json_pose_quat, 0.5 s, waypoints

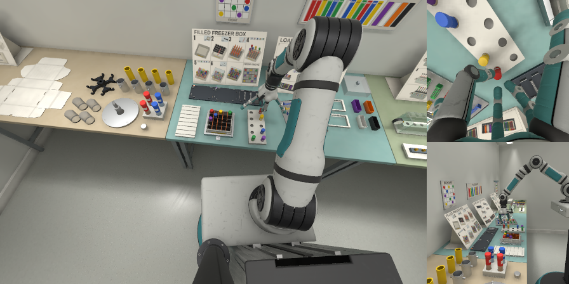R 607 -117 82, 0 1 -100, 99 -16 0, 27, tips 0 -22 146, 113 -37 129, 13 17 147, -12 17 147, -112 -37 129. Base. Camera 6 182 855, 45 -2 -89, -5 -100 0
{"arm": {"position": [0.607, -0.117, 0.082], "rotation": [0.004, -0.761, -0.648, -0.002], "gripper": 0.027, "thumb": [0.000, -0.022, 0.146], "index": [0.113, -0.037, 0.129], "middle": [0.013, 0.017, 0.147], "ring": [-0.012, 0.017, 0.147], "little": [-0.112, -0.037, 0.129]}, "base": [0.000, 0.000, 0.000]}

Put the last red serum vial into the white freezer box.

{"arm": {"position": [0.607, -0.120, 0.074], "rotation": [0.001, -0.762, -0.648, -0.001], "index": [0.112, -0.036, 0.129], "little": [-0.112, -0.037, 0.130]}}
